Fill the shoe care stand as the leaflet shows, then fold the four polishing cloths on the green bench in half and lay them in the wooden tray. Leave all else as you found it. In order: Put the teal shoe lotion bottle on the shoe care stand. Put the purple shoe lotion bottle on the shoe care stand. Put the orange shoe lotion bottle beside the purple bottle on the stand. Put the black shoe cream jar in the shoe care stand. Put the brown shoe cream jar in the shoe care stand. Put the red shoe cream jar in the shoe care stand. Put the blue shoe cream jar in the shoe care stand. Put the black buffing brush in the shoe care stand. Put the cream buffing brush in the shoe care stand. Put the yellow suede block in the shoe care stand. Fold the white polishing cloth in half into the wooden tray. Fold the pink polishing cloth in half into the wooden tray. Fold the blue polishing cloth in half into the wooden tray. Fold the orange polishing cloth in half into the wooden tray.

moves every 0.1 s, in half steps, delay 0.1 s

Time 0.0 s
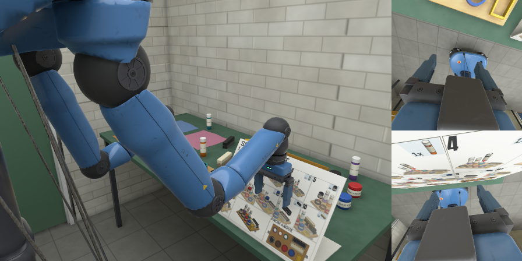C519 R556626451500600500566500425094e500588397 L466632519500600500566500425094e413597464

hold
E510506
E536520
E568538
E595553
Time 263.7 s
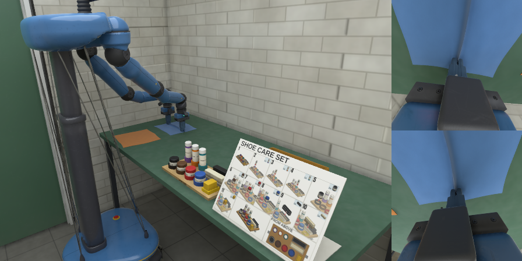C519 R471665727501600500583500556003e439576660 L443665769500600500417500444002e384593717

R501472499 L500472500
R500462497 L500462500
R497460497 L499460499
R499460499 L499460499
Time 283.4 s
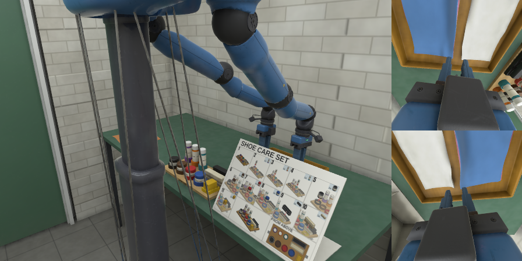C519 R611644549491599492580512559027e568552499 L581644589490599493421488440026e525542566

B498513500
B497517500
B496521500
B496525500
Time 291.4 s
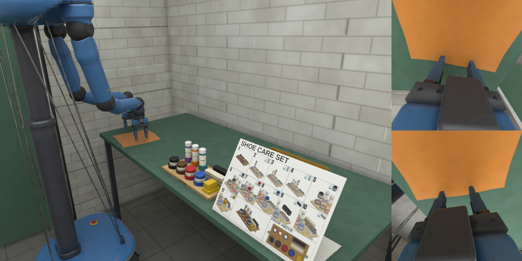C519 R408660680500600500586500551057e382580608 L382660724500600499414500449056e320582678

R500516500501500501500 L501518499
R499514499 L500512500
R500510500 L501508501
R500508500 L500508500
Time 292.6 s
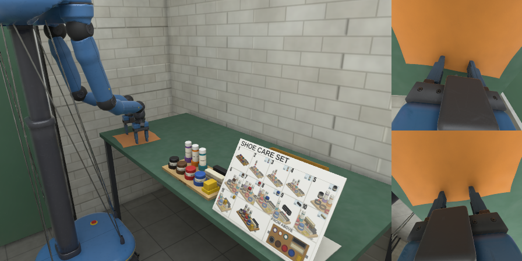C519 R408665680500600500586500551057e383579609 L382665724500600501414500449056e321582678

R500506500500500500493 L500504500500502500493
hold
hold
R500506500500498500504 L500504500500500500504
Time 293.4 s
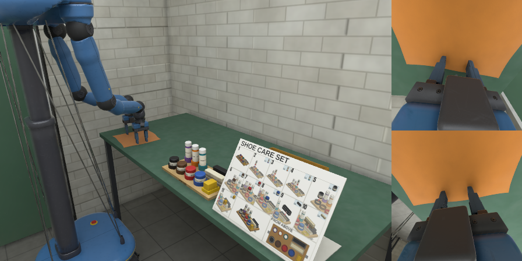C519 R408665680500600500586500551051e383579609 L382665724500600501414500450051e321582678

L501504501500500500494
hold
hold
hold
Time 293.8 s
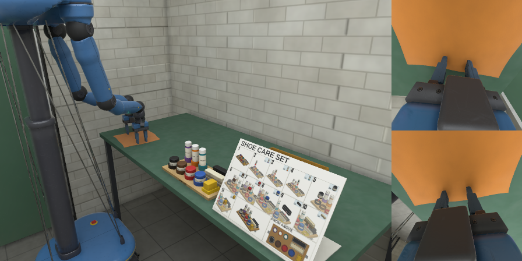C519 R408665680500600500586500551046e383579609 L382665724500600501414500450045e321582678

R501506499500500500494 L500504500500500500494
hold
hold
R501506499500500500493 L500504500500500500494
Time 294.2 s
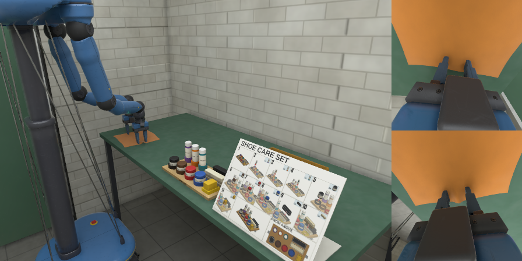C519 R408665680500600500586500551041e383579609 L382665724500600501414500450040e321582678

hold
R500506500500502500494 L501504501499500499494
hold
hold
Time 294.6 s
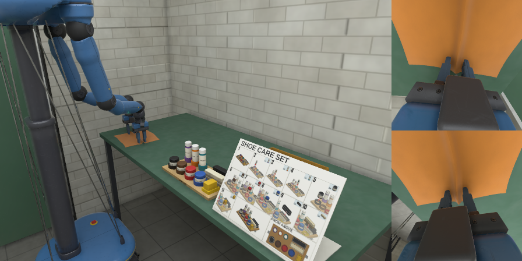C519 R408665680500600500586500551030e383579609 L382665724500600500414500450029e321582678

R501506499500500500493 L501504501500500500493
hold
hold
R501506499500500500494 L500504500500500500495
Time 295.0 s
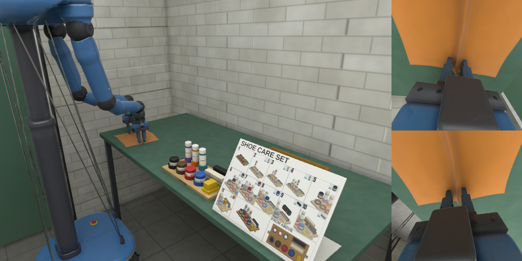C519 R408665680500600500586500551024e383579609 L382665724500600500414500450023e321582679

hold
R500506500500500500493 L500504500500500500493
hold
hold
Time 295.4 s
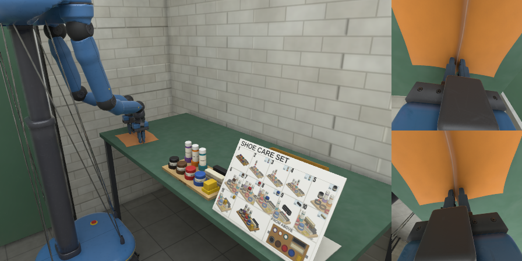C519 R408665680500600500586500551013e383579609 L382665724500600501414500450013e321582678

hold
R501506499501500501494 L501504501500500500494
R501506499501500501494 L501504501500500500494
L500504500500500500495
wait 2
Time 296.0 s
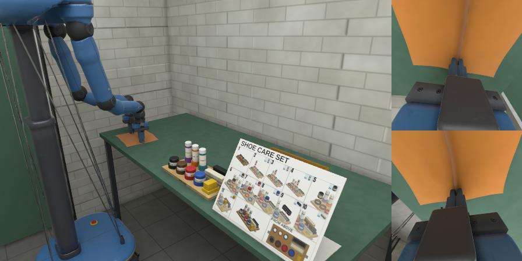C519 R408665680500600501586500551005e383579609 L382665724500600501414501450004e321582678

hold
hold
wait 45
R501496499 L500494500
R501486499 L500484500
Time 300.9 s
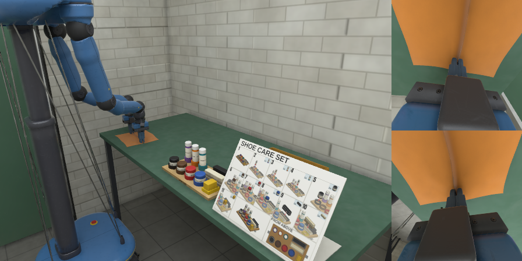C519 R408664680500600501586500551004e383579609 L382665724500600501414500450002e321582678

R500472500500500500495 L500472500
R499462499 L499464499
R499460499 L499462499
R500460500 L499462499
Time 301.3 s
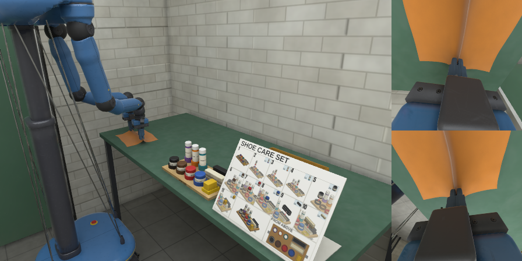C519 R408657680500600501586500551003e382580606 L382657724500600501414501450002e319582677

R500460500 L500462500
R500460500 L501462501
R500462500 L501462501
R500462500 L500462500
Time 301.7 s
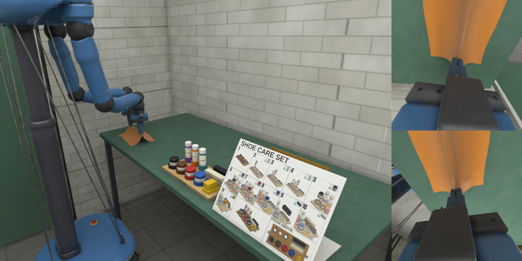C519 R408648680500600501586500551003e381580605 L382649724500600501414501450002e318582676

R500460500 L499460499
R499460499 L499460499
R499460499 L500462500
R501460499 L500464500
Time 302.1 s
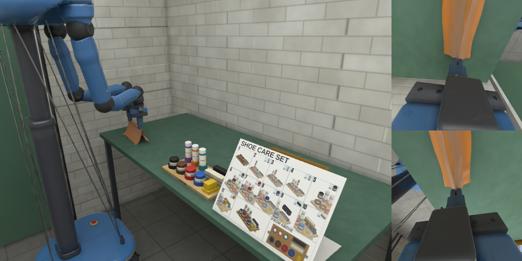C519 R408640680500600501586500551003e381581604 L382641724500600501414501450002e318582676

R507462498 L503464497
R514464494 L508464494
R525468488497496500500 L517464488500496500500
R536472482497494500500 L526468481500494500500
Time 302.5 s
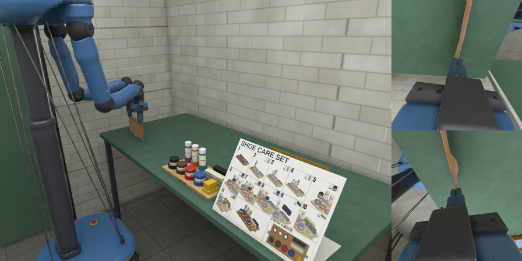C519 R411631679500600500585500552003e382580604 L384632722500600501414501449002e319582676

R543478478500494500500 L533474477500494500500
R546482478500494500500 L536480474499494501500
R545484476499494499500 L539482471500494500500
R546482478499494499500 L539482471500494500500
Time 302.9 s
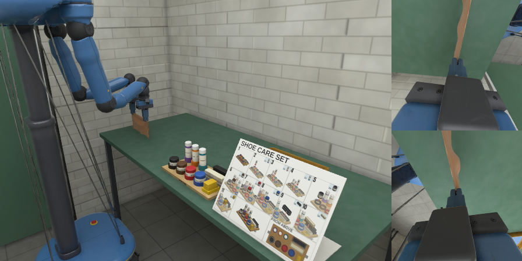C519 R421627674499600500583500556003e384580604 L392627716500600501417500445002e323582677

R546482478499494499500 L538482472500492500500
R545482479499494499500 L538482472500492500500
R542484479500494500500 L536482471500494500500
R541484481500494500500 L533484474500494500500
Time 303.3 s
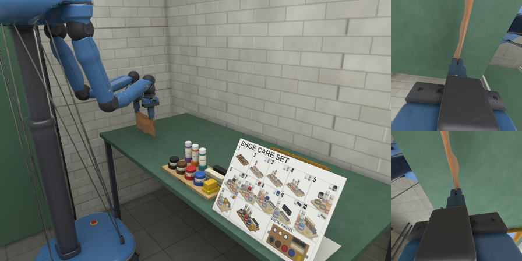C519 R430623669499600500580501560003e387580604 L400623710500600501419500441002e329580678

R529488487 L525488482
R517494491 L514494488499498499500
R507498496500498500500 L506496494
R500498500
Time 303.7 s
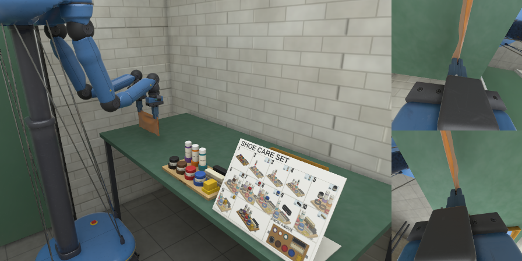C519 R435622667499600500579500561003e389580604 L404621707500600500421500439002e331580678

hold
hold
hold
hold
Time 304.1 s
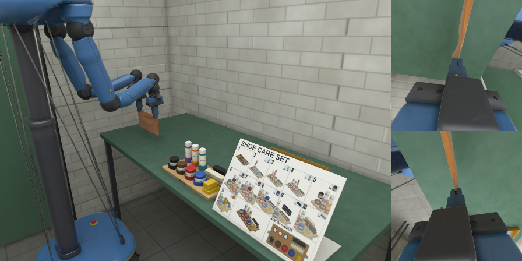C519 R435621667499600500579500561003e389580604 L404621707500600500421500439002e331580678

hold
hold
hold
hold
hold
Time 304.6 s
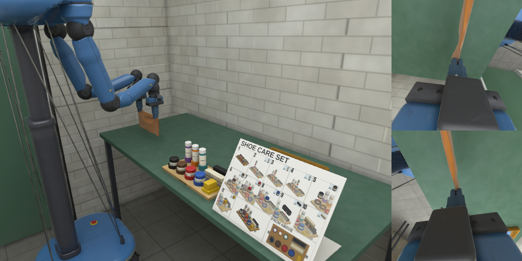C519 R435621667499600500579501561003e389580604 L404621707500600500421500439002e331580678

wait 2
B500499500
B502494500
B506484499
B511473499
B514463499
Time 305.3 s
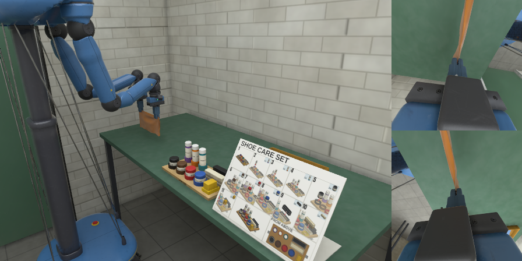C519 R440621664500600499579500561003e395580600 L409621704501600500421501439002e337580674

B517454499
B520446498
B522442498
B522441498
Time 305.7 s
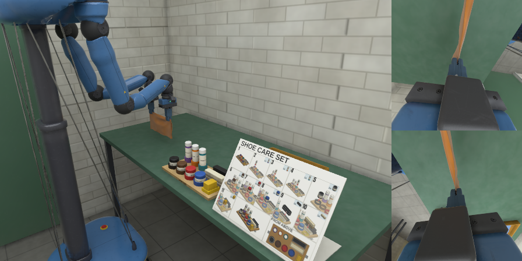C519 R459622652499600500579501561003e409580591 L428621692500600500420500440002e352580665

B522442498
B521444498
B520448498
B517454499
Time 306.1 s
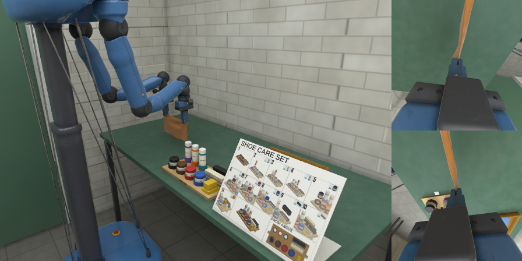C519 R482622637499600500580501560003e433580576 L452621677500600500420500440002e376580651

B514462499
B510473499
B506484499
B502494500
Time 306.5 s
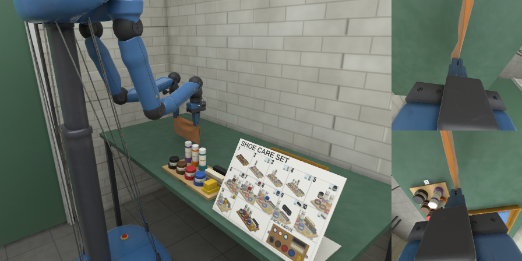C519 R497622627499600500580501560003e448580566 L466621668500600501420500440002e392580641

B501495500
B501490500
B501482500
B502475500
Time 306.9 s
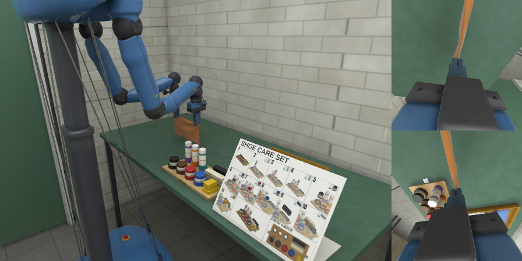C519 R498621625500600499580500560003e452580562 L467622666501600500420500440002e395580637

B503468499
B503463499
B503458500
B504453500
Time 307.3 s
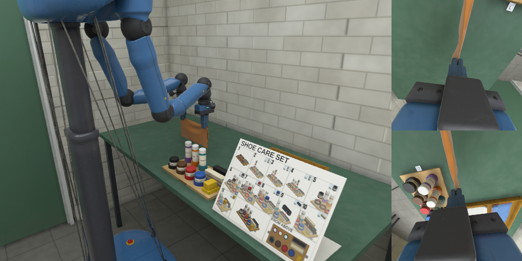C519 R510622612499600500580501560003e463580550 L480621652500600500420500441002e406580625

B505449500
B505445499
B505441499
B505439499
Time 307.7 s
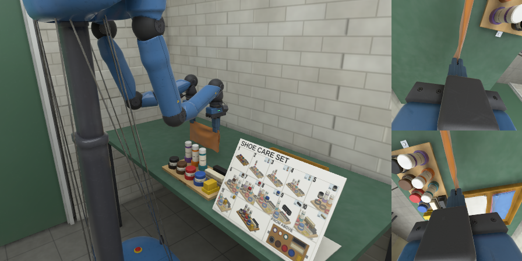C519 R526621594500600500580500560003e479580532 L496621635500600500419500441002e423580607

B505437499
B505436500
B505436500
B505437499
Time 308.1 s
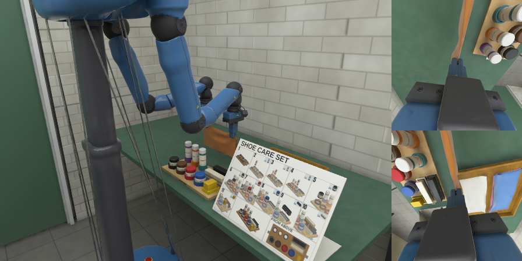C519 R545621572499600500580500560003e497580510 L515621613500600500419500441002e441580585

L500500500 B505439499
B505440500
B505443500
B505446499
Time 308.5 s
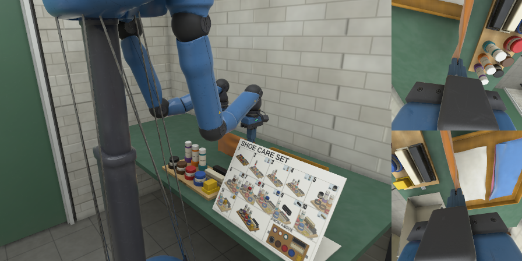C519 R563622552499600500580501560003e515580490 L532621593500600500419500441002e459580565

B504451499
B504455500
B503461500
B503466499
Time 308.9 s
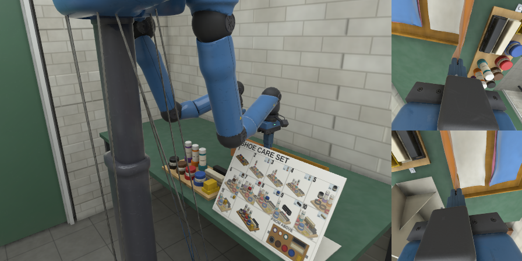C519 R576622537499600500580501560003e528580475 L546621577500600500419500441002e472580550

B502473499
B502479500
B501485500
B501492500
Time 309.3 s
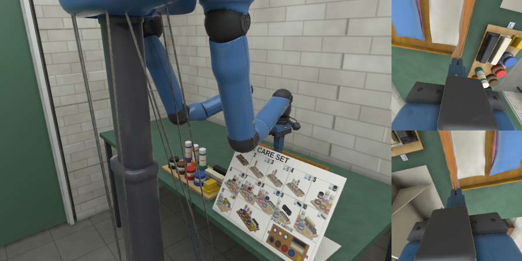C519 R583622529499600500580501559003e535580468 L553621570500600500419500441002e479580543

hold
hold
hold
hold
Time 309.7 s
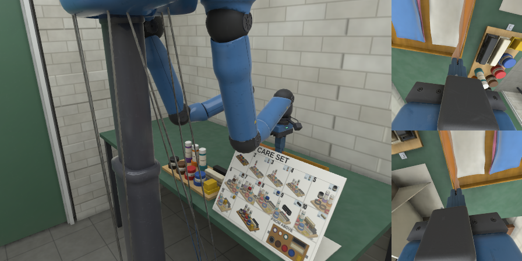C519 R583621529500600500580500559003e535580467 L553621570500600500419500441002e479580543

hold
hold
hold
hold
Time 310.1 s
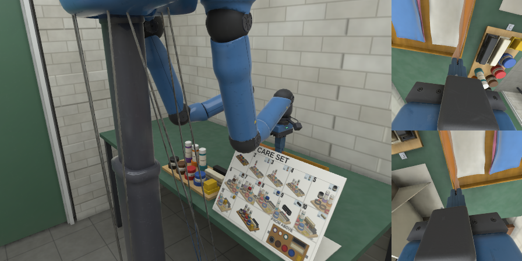C519 R583622529499600500580501559003e535580467 L553621569500600500419500441002e479580542

hold
hold
R500510497499500501500 L499510499499500501500
R500522494497500503500 L498520496497500503500
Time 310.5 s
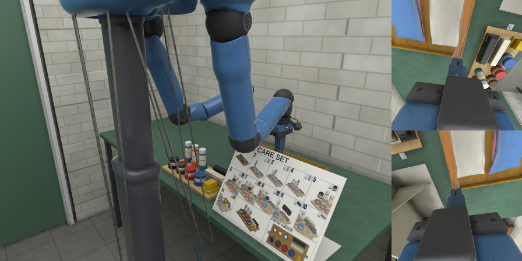C519 R583622529499600499580501559003e535580467 L552622570500600500419500441002e479580543

R498530493497500503500 L498530493497498503500
R498534493497498503500 L498534493497498506500
R500536494497498506500 L498536493496498507500
R503536497497500506500 L500536497496498504500
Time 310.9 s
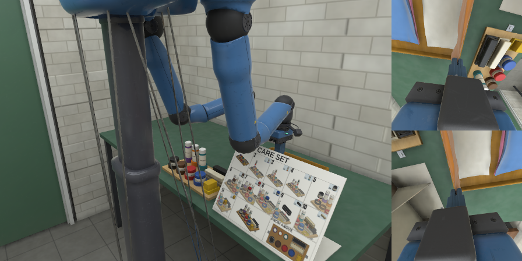C519 R582630528496600497580505560003e535580467 L552630568495600497420495440002e480579543

R507532501497500503500 L504532501496500504500
R510526507497500503500 L510526507497500503500
R513522509497500503500 L513522509499500501500
R515522511 L515522511499500501500
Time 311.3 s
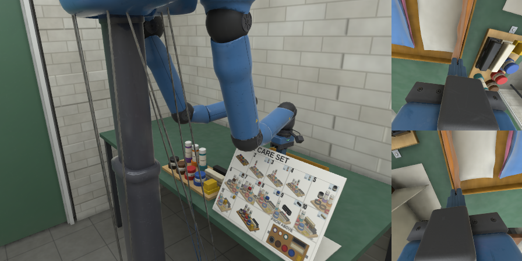C519 R584636528493600495580509560003e537579469 L554636569493600495420492440002e482579544

R515522511499500501500 L516522512497500503500
R516520512499500501500 L516520512
R516520512 L515520511
R516520512 L516520512
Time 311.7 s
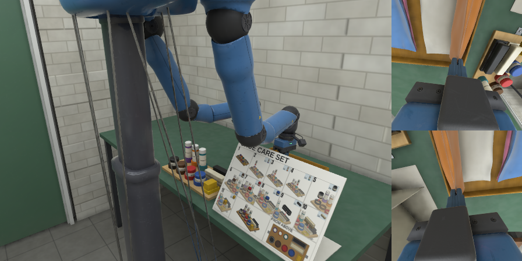C519 R588641531492599494580510560003e541577473 L557640571492599494420489441002e487577546

R515520511 L515520513
R516520512 L515520513
R516522512 L515522511
R516520512 L516522512
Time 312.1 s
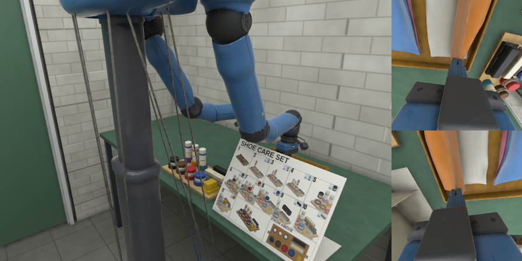C519 R591645534492599494580510560003e544575476 L561645574492599494420489440002e492574548

R515520511 L516520512
R515518511501500499500 L515518511501500499500
R515518511503500497500 L515518511503500497500
R515518511504500496500 L515518511504500496500
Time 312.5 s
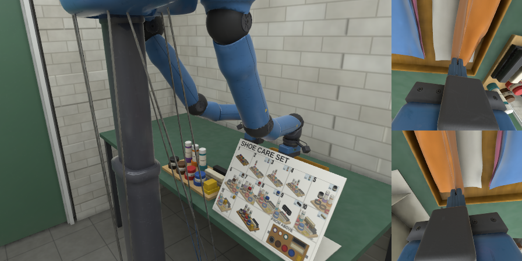C519 R595650536492600495580509560003e548572480 L564650577492600494420490440002e497572551

R515518511 L515516511504500496500
R515516511503500494500 L515516511504500496500
R513516512503500494500 L513516512504500496500
R513516512504500496500 L513514512504500496500
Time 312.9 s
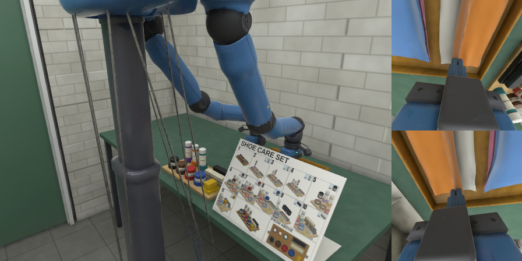C519 R598654538496600497580506560003e551570483 L567654579495600497420494440002e500569552

R515512511504500496500 L513514509503500494500
R513512509504500496500 L513512509
R513510509 L513510509503498497500
R512508508503500497500 L512508508504498496500
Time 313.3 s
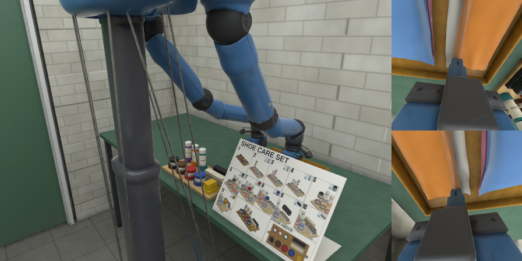C519 R601657541498600499580502560003e553567485 L571657582498600499420498440002e503567554

R506504505 L507506504503500497500
hold
L500498500
hold
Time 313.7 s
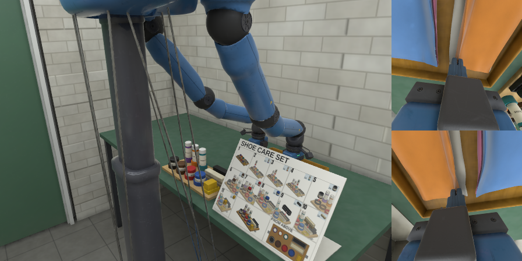C519 R602658542500600500580500560003e554566487 L572658582500600500420500440002e505566554

hold
R500500500
R500500500500500500513 L500500500500500500514
hold
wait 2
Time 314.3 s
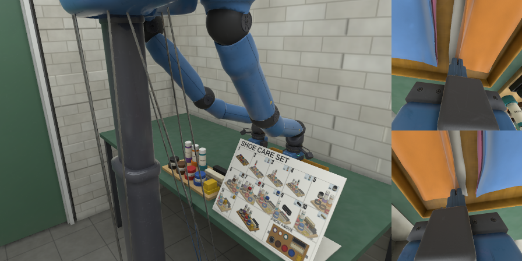C519 R602658542499600500580500560003e554566487 L572658582500600500420500440007e505566554

hold
hold
hold
hold
R506500503501500496500 L504500504503500497500
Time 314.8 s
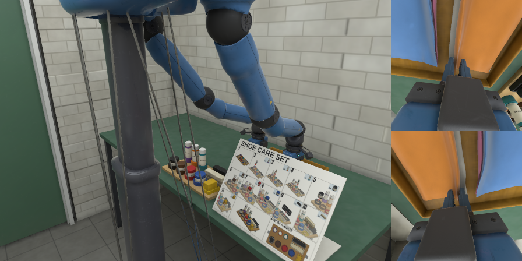C519 R602658542500600500580500560016e554566487 L572658582500600500420500440016e505566554

R510502507504500493500 L509500508505500494500
R510502509505500494500 L512500508504500493500
R512500511505500494500 L513500509504500493500
R513498509505500494500 L513500509505500494500
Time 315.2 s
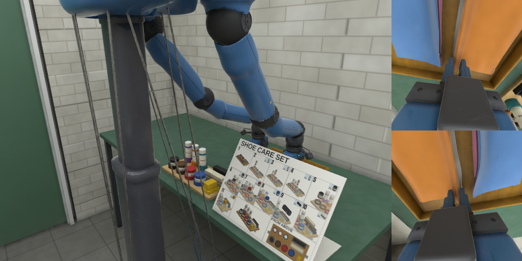C519 R605659544504600504580494559016e554566487 L574659584505600503420506440016e505566554

R513500509504498493500 L513500509505500494500
R512500508504500493500 L512500508505500494500
R509500508505500494500 L509500508505500494500
R504500504 L504500504
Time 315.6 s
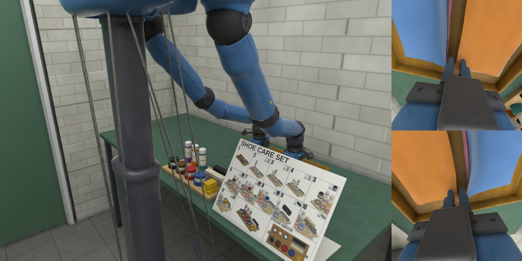C519 R607659545509599507580489559016e554566487 L577659586508599507421511440016e505566554

hold
hold
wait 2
R499488499 L500488500
R499478499 L500476500
